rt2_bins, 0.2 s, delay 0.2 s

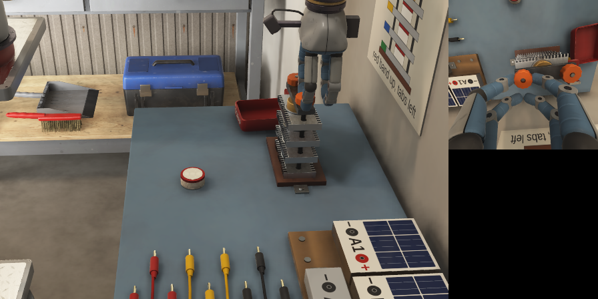R 846 -231 1003, 1 0 -100, 8 100 0, 24, tips 18 -20 147, 18 20 147, -18 8 143, -18 -9 143. Camera 630 -1082 1455, 7 84 -54, 100 -7 1

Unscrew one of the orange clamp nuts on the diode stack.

0 124 133 128 128 128 215 237 128 128 128 128 126 127 128 127 127 128 130 128
